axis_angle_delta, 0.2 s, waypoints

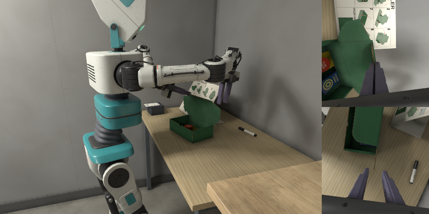R 580 -169 1022, -1 17 -99, 100 4 0, 35. L 507 58 1030, 91 -11 -39, 39 2 92, 2. Base. Camera -235 -1009 1342, 44 85 -29, 89 -46 -2

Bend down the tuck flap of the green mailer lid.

right position: 0.0 -0.1 0.0; rotation: 0.94 0.34 0.04 0.1
left position: -0.5 0.1 -2.0; rotation: 0.39 0.91 0.12 1.3; gripper: 0.0
base: 0.0 0.0 0.0
